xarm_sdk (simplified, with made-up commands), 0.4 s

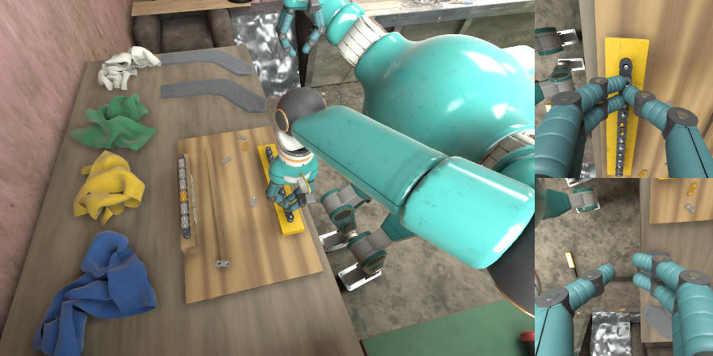R 289 -232 229, 0 0 -100, 99 -17 0, 18, tips 0 -18 145, 12 17 146, -12 17 147. L 438 63 64, 1 0 -100, 99 -15 1, 0, tips 0 8 146, 12 -6 146, -12 -6 146. Base. Camera 601 334 550, -23 -57 -79, -93 38 1
right.set_servo_cartesian([289.0, -231.6, 228.7, -179.9, 0.0, 80.3])
right.set_gripper_position(120)
right.move_thumb(0.0, -17.9, 145.1)
right.move_index(11.5, 16.8, 146.5)
right.move_middle(-11.5, 17.1, 146.6)
left.set_servo_cartesian([438.3, 62.5, 64.1, 179.6, -0.1, 81.3])
left.set_gripper_position(0)
left.move_thumb(0.0, 7.6, 145.6)
left.move_index(11.5, -6.1, 146.4)
left.move_middle(-11.5, -6.1, 146.5)
base.move(0.0, 0.0, 0.0)

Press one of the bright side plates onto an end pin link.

right.move_thumb(0.0, -18.4, 145.1)
right.move_index(11.5, 16.9, 146.4)
right.move_middle(-11.5, 17.2, 146.6)
left.set_servo_cartesian([438.3, 62.6, 60.7, 179.6, -0.1, 81.3])
left.set_gripper_position(3)
left.move_thumb(0.0, 2.3, 143.4)
left.move_index(11.5, -2.6, 144.8)
left.move_middle(-11.5, -1.8, 145.2)
